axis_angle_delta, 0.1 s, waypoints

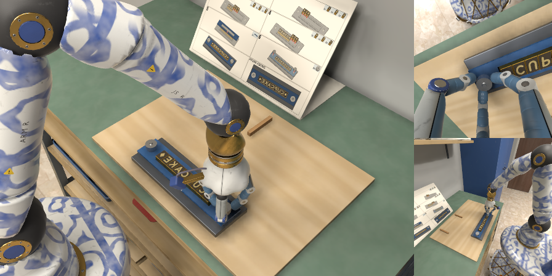R 411 -73 56, 0 0 -100, 72 69 0, 27, tips 0 -22 146, 20 11 146, -17 9 146. Base. Camera 103 -476 778, 39 58 -72, 82 -58 -2

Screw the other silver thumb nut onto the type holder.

position: 0.0 0.0 0.1; rotation: 0.00 0.00 -1.00 29.6; gripper: 0.6; thumb: 0.0 1.8 -0.9; index: -2.3 -1.3 -1.3; middle: 2.2 -1.3 -1.4
base: 0.1 0.0 0.0
